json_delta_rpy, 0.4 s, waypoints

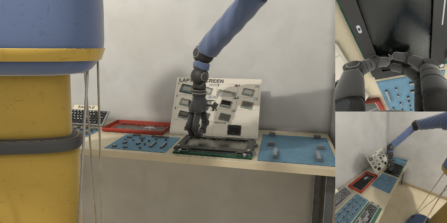R 548 -608 26, 0 0 -100, -77 64 0, 1, tips 0 -14 158, 15 12 160, -15 9 159. Base. Camera -1107 -268 442, 98 -12 -18, -12 -99 0

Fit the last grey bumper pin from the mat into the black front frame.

{"arm": {"position": {"x": 14.0, "y": 7.7, "z": -0.5}, "rotation": {"roll": -0.2, "pitch": -0.3, "yaw": 18.7}, "grip": 0.00, "thumb": {"thumb_x": 0.0, "thumb_y": 0.4, "thumb_z": -0.9}, "index": {"index_x": 0.0, "index_y": -2.6, "index_z": -1.4}, "middle": {"middle_x": 0.0, "middle_y": -0.1, "middle_z": 0.1}}}
